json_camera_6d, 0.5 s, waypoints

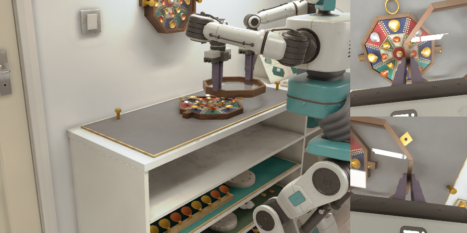R 346 -183 1932, 1 95 32, 66 -24 71, 12. L 178 -121 1755, 1 95 32, 67 -24 70, 12. Base. Camera 550, -1 -95 -32
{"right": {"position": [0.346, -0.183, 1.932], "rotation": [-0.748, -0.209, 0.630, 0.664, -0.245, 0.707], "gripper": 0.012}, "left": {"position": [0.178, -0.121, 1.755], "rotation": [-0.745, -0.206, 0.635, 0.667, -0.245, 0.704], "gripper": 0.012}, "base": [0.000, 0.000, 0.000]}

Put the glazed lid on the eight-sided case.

{"right": {"position": [0.308, -0.141, 1.806], "rotation": [-0.307, -0.297, 0.904, 0.952, -0.104, 0.289], "gripper": 0.000}, "left": {"position": [0.068, -0.116, 1.738], "rotation": [-0.294, -0.306, 0.905, 0.956, -0.099, 0.277], "gripper": 0.000}, "base": [0.000, 0.000, 0.000]}
